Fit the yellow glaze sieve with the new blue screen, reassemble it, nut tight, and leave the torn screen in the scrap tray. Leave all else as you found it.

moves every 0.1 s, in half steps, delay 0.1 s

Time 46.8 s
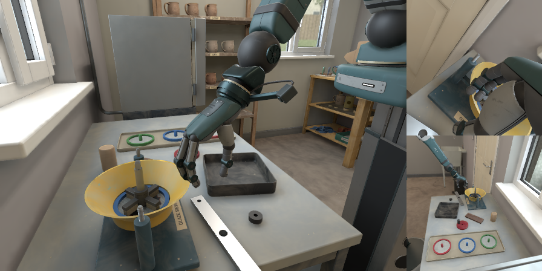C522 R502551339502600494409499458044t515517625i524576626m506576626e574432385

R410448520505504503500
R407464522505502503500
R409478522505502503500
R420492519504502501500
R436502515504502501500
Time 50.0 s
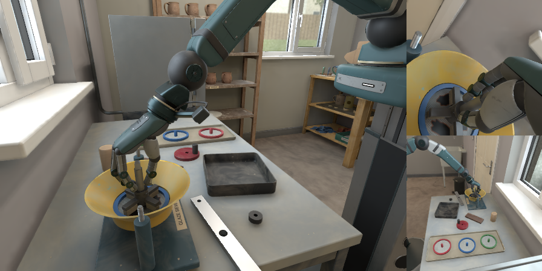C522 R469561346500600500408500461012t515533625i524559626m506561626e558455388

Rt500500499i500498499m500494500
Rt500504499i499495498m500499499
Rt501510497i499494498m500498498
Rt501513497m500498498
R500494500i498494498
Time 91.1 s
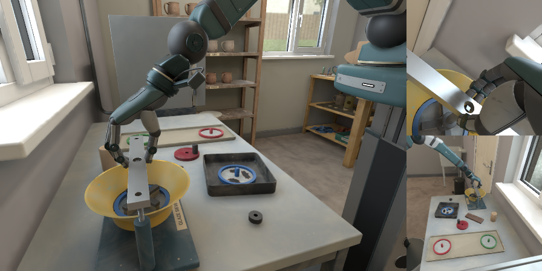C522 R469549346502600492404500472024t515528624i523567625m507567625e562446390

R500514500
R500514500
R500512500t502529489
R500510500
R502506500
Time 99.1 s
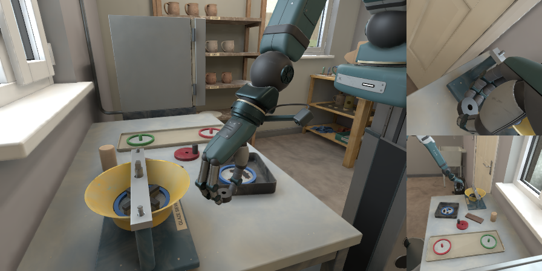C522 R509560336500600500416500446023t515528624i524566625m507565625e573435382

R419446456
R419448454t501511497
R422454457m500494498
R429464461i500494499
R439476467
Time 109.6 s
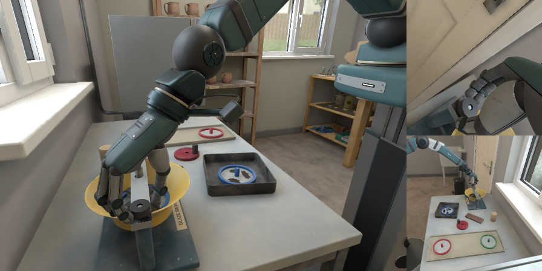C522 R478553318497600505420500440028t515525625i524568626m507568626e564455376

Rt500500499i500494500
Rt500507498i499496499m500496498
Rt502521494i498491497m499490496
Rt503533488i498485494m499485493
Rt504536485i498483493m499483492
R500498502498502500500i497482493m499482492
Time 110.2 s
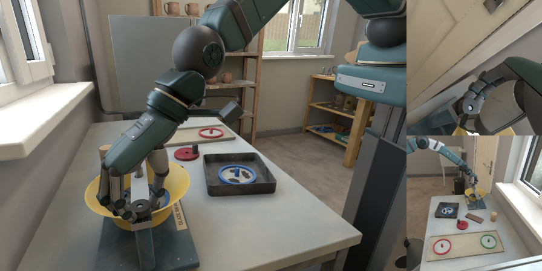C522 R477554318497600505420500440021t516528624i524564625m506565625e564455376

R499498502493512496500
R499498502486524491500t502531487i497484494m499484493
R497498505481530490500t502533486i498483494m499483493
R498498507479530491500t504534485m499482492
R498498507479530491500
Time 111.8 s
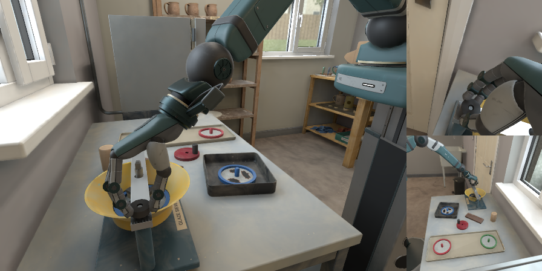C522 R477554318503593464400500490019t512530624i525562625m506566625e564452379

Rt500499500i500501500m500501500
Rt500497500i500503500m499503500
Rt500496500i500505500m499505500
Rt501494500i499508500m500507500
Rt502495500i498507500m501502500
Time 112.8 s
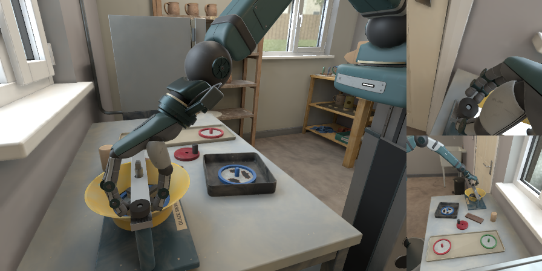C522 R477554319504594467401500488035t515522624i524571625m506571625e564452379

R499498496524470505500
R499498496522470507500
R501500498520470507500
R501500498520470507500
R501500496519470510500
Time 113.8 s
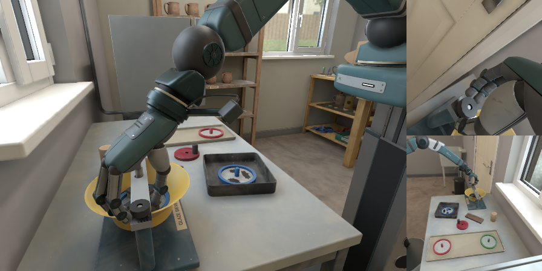C522 R477553318497600505420500440034t515522624i524571625m506571625e564455377

hold
Rt500504500i500495500m500495500
hold
Rt500504500i500495500m500495500
Rt500504500i500495500m500495500
Ri499500500m500494500
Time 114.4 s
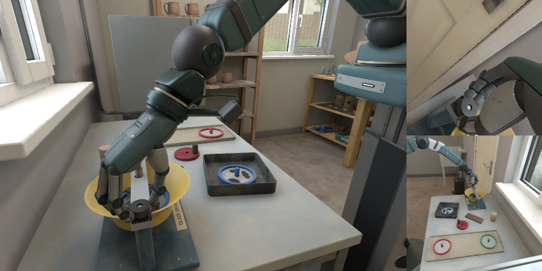C522 R477553318497600505420500440026t515526624i524567626m506567626e564455377

Rt500505499i499496499m500497499
Rt502518495i498490497m500492496
Rt502524492i498486496m499488494
R500500502498502500500
R500500502493512496500t502524492i498486496m499488495
R499500502486524491500
R499500504481530490500m500488495
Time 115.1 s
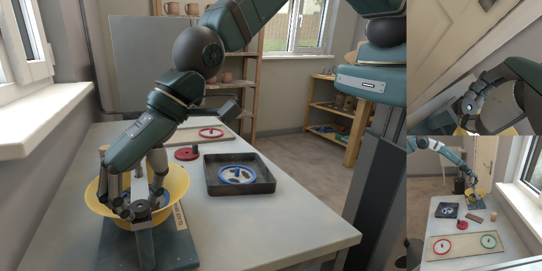C522 R477554318499600501416500445021t514529624i524565625m505564625e564455377

R499500506481530490500t505525491i498486495m500487495
R499500506481530490500t507529489i498484494m500485494
R499500506479530491500t509532487i498483494m500483493
R499500506478530493500t510533486i497482493m499482492
R500500508476530495500t512533486
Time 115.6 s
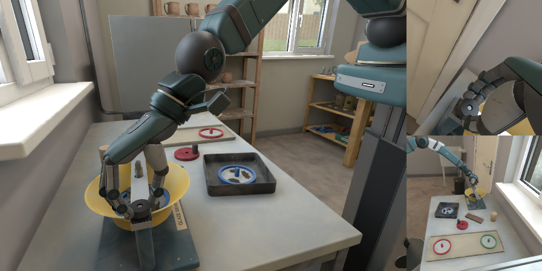C522 R477553318506598482404500470019t509529623i525563625m507565625e564454378

R500502508476530495500
R499502506476528495500
R499500506485518497500
Rt514533486
hold
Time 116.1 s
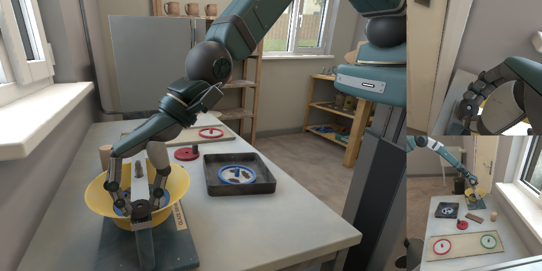C522 R477553319503593465400500491019t509530623i525563625m506564625e564452379

R500500502
Rt512525491i497486495m500486494
Rt504509498i499495498m500495498
Rt500499500i500501500m500501500
R499498502t500497500i500503500m499503500
R499496502t500495500i500504500m499504500
R500488502t504490501i499510500m500510500
R500476502t505491501i499508500m501507500
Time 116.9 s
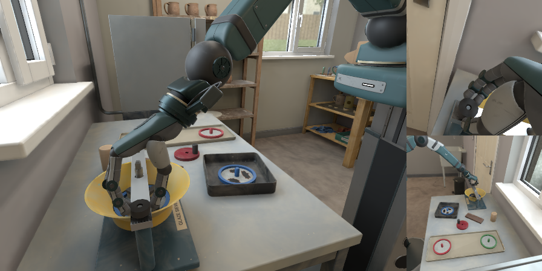C522 R477553319503593464400500491026t508527623i525567626m505568625e564451379

R502462508t505495501m501503500
R502452518i500501500
R507456539504500501500
R511466563506500501500t501501500
R515476587509502502500
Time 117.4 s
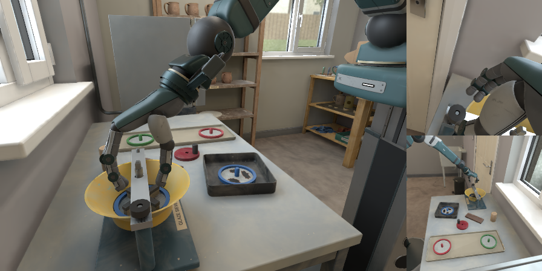C522 R478544323503594465400499491041t514519624i524575626m506574625e567443382

R518486601511502502500
R518496609511502502500
R518504611511504502500
R518510611513504501500
R518512611513504501500
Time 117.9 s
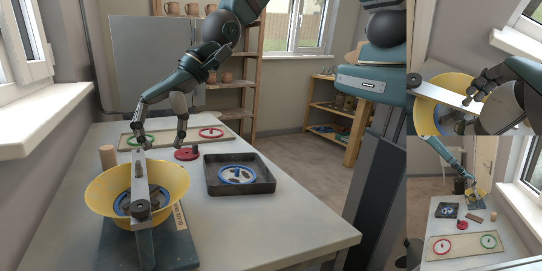C522 R482541350500596474400498494040t515519624i524575626m506574625e570431394

R518516611512504499500
R519520613512506499500
R516520611510506500500
R516524611510506500500
R518526611512506499500
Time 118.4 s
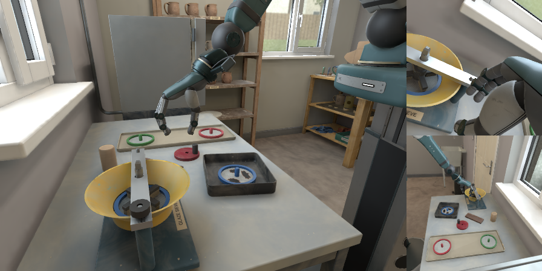C522 R487545379498599484400498498040t515519624i524575626m506574625e571427405

R518528611512508499500
R516532611510508498500
R516536609510508498500
R517538603510508498500
R517538597510508498500
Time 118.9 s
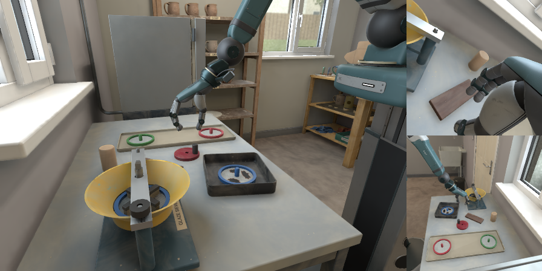C522 R491554408498600493400499505040t515519624i524575626m506574625e569428416

R513538581508506498500
R509538564506504499500
R504532544504504499500
R504526526
R503514512502500500500
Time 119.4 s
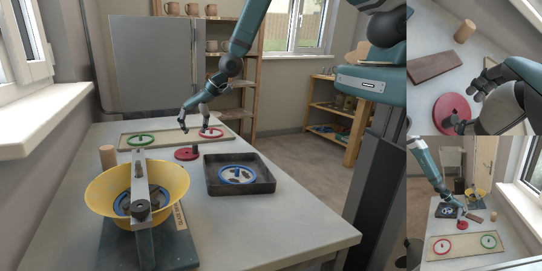C522 R494564427500600499400500510040t515519624i524575626m506574625e564433425

hold
hold
hold
R500512500t501504500i499497500m500498500
R498526500t501515497i499492498m500493498
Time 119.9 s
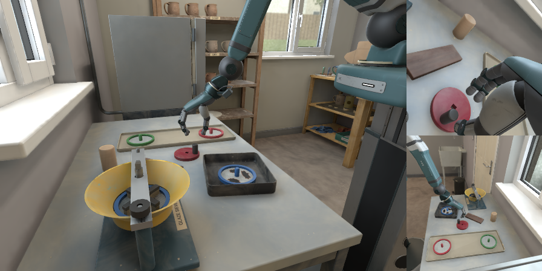C522 R495566429500600500400500510040t515519624i524575626m506574625e563434426

R498542500t501505499i499496499m500497499
R500550500t501516496i499491498m500492497
R500552500t499495501i500501501m500501501
R500546500t499493502
R500536500
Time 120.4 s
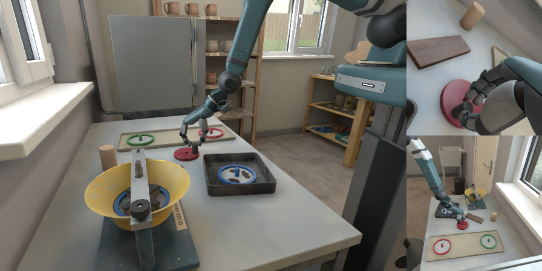C522 R494578429500600500400500510023t515530623i523567625m506568624e558443426

R502524500
R500512500
hold
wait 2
Rt500506500i500495500m500495500
hold
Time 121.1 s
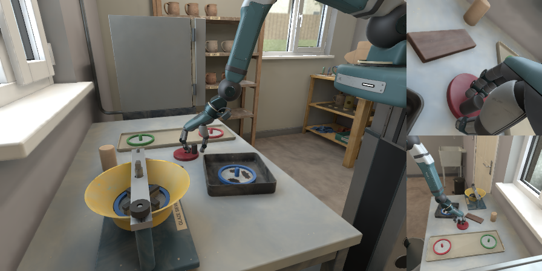C522 R494582429500600500400500510031t515523625i523570625m506570625e555447427

Rt500506500i500495500m500495500
Rt500505500i500495500m500495500
Rt500504500i500495500m500495500
Rt500505500i500495500m500495500
Rt500500499i500499500m500495500
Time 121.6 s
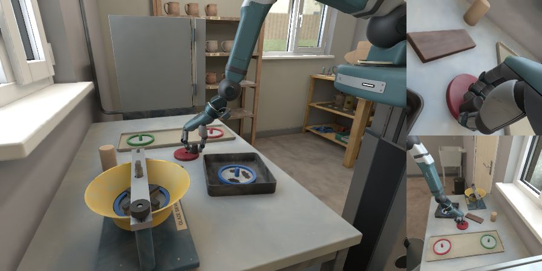C522 R494582429500600500400500510016t515531625i523562626m506562625e555447427

Rt501505498i500498499m500498499
Rt501513496i499494498m500496498
Rt502519494i499492497m499494496
R500494500
R500484500i499492497m500493496
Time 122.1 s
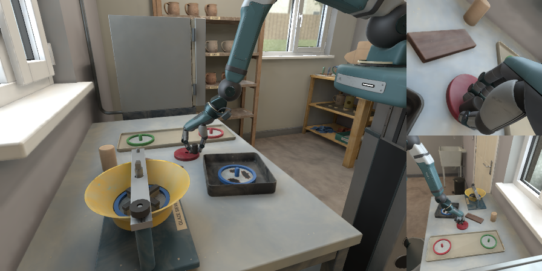C522 R494582429500600500400500510013t515533624i524561625m506561625e555447427

R500472498i498491497m500493497
R499460494500498500500t502517495
R498448482500496500500m500492497
R494440466500494500500t502518494i498490497
R490434449500490500500
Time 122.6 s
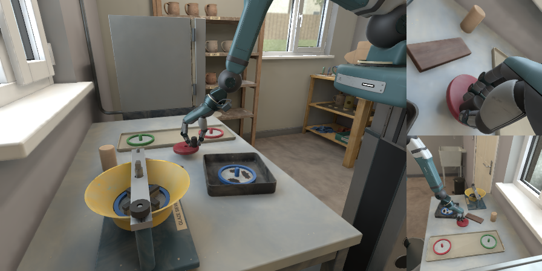C522 R494574427500600500400500509012t515534624i524561625m506561625e559441425

R486430433500488500500m499491496
R483430422498486500500
R481434414499484502500
R480440410499482502500
R481444406498482500500
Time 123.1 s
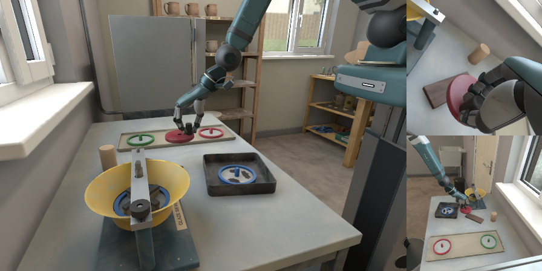C522 R490556410499600499400499497012t515534624i523561626m506561625e567429416

R481448404498484500500
R479452402498484500500
R478454400499484502500
R480458400499484502500
R480464398498484500500
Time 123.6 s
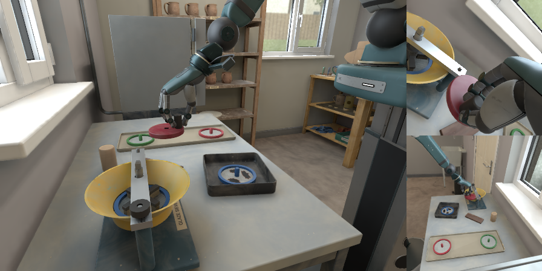C522 R485542384498600498402498481012t515534624i523561626m506561625e572425407

R480468398498484500500
R480476400499484502500
R482484408499486502500
R486498423498490500500
R487510439498492500500
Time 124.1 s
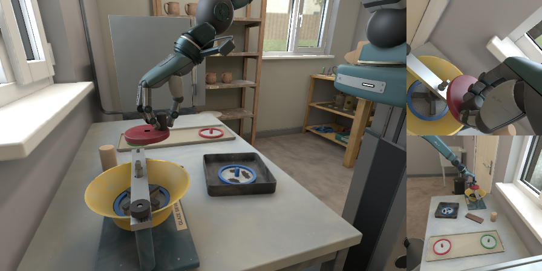C522 R480534358498600497406497467012t515534624i523561626m506561625e572428397

R492518459
R496520476499498502500
R498516490
Rt501518493
R502500500500500500500
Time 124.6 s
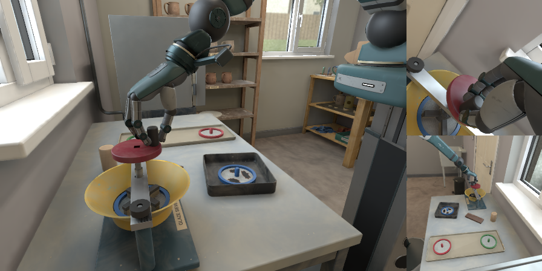C522 R478539349497600496407496463012t515534624i523561626m506561625e569434392

R502498500
hold
R500502500
R500508498499500502500
R500514498t501517494i499489496
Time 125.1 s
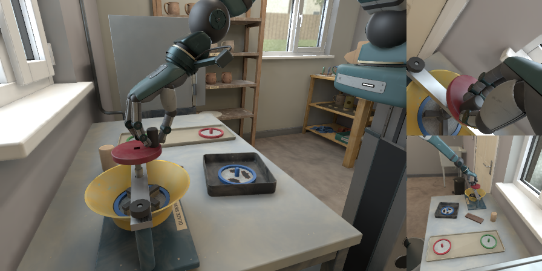C522 R478539348497600496407496463012t515534624i523561626m506561625e569434392

R500518500
R500516500
R500514500
R500510500
hold
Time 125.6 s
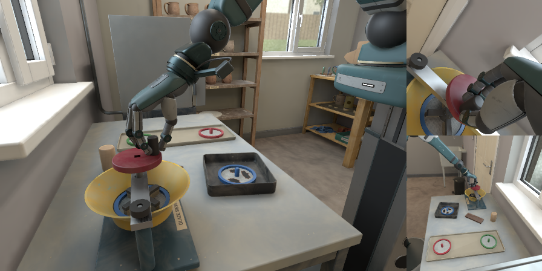C522 R478543348497600496407495463011t515534624i525560625m506561625e568436391

hold
Rt501513496i498492498m500494498
Rt500504499i499497499m500498499
Rt500499500i500501500m500501500
Rt500497500i500503500m500503500
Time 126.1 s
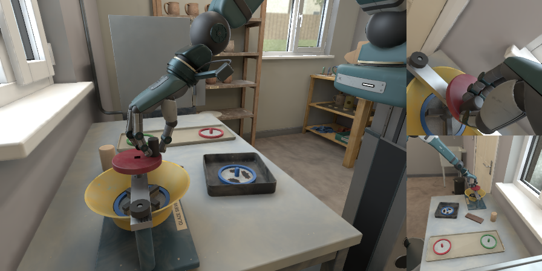C522 R478544348496600496407495463012t514533624i524560625m506561625e567436391

Rt500496500i500505500m500505500
Rt501487500i500514500m500514500
Rt501489500i500511500m500511500
Rm500506500
hold
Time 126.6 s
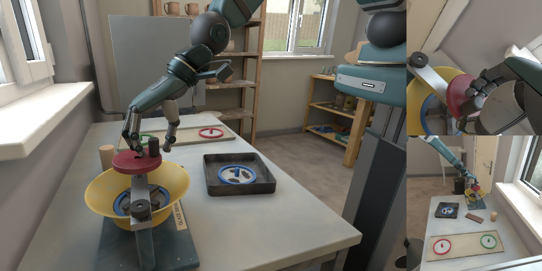C522 R478544348496600496407495463036t515522624i525573625m506573625e567436391

Ri499500500
R498500500502498500500
R487502499504496499500
R475504498505496497500
R479510497505496497500
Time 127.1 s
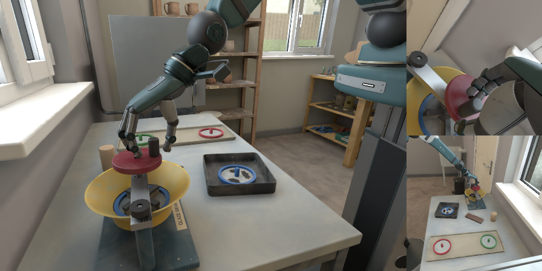C522 R476544348497600498408496462040t515519624i524574625m506574625e567437391

R491514498
R500518500500500500500
R502522501
R502526501m501501501
R502526501t500501500i501501500
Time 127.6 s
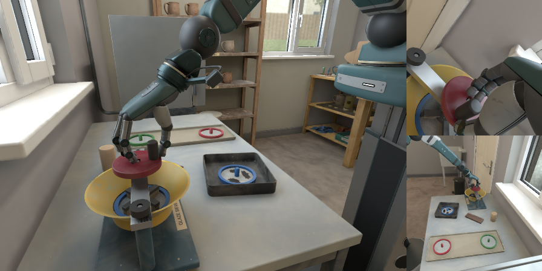C522 R474547347497600499408497461040t515519624i523574625m506573625e564441390

R502524501
R504526501m500502501
R504530501
R504534501
Rt500502501m500503502
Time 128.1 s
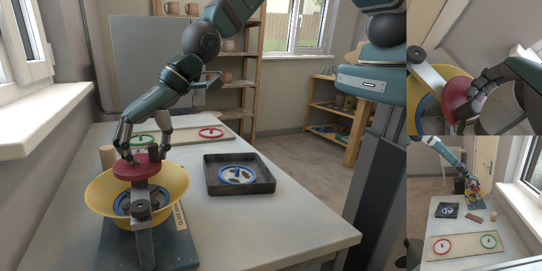C522 R474548348496600498408495461039t515519624i524573625m507573624e564442390

R504534501i500502501
hold
Rt500502500m500504502
Ri500502501
R502524501501500496500
R502512501501500498500m500504502
R502504501500500500500
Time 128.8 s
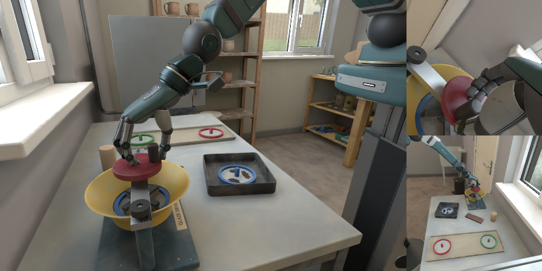C522 R474548348495600498408495461039t515520625i524574625m506574625e564442390

R502496501t501501499
R504488501
R504478501i500499500m500501500
R507466502t500499500m500498499
R509456504
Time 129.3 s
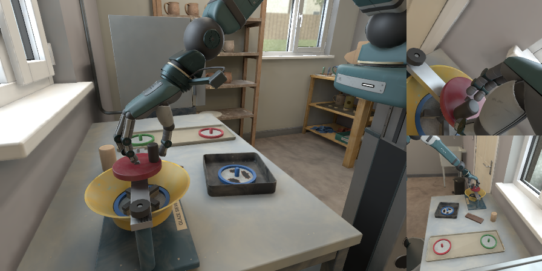C522 R475545348495600498408495461040t516521624i524575626m506577627e566439391

R507444502m500498499
R505436503
R507432502
R511432503
R514444505
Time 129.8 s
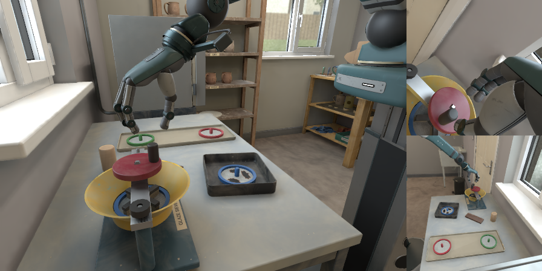C522 R476530349495600498408495461039t515520624i524574626m506575625e572430394

R512462505
R507480502
R502494501
hold
hold
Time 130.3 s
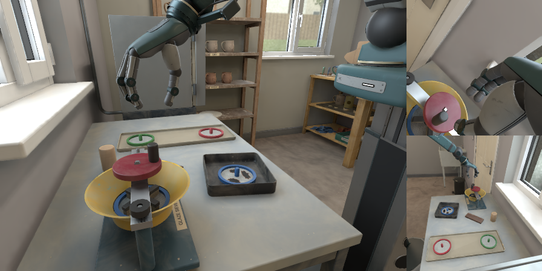C522 R479521350495600498408495461039t515520624i524574626m506575625e576425395

hold
hold
hold
hold
hold
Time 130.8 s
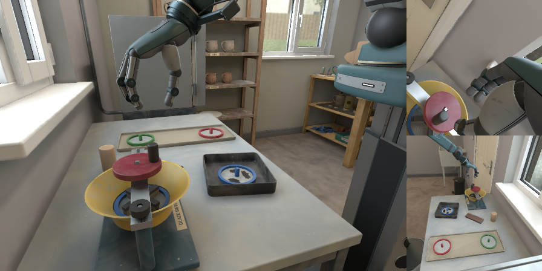C522 R479521350495600498408495461039t515520624i524574626m506575625e576425395

hold
hold
hold
hold
hold
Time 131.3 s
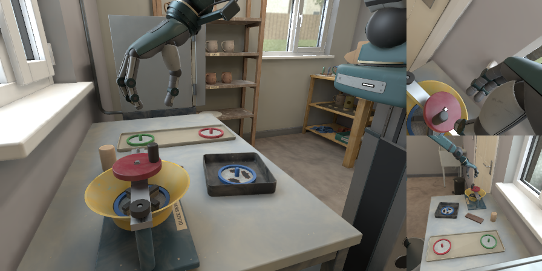C522 R479521350495600498408495461039t515520624i524574626m506575625e576425395

done
